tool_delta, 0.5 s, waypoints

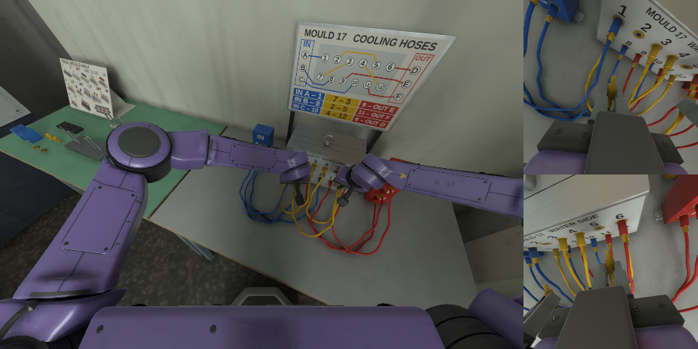R 289 530 369, 4 90 44, 90 16 -40, 15. L 126 539 388, 19 90 39, 98 -15 -12, 15. Base. Head 0 52. Camera 1538, 0 79 62, 100 0 0

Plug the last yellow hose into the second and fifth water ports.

R520488541503499498485 L559521549485496526485 B500500500 E501499
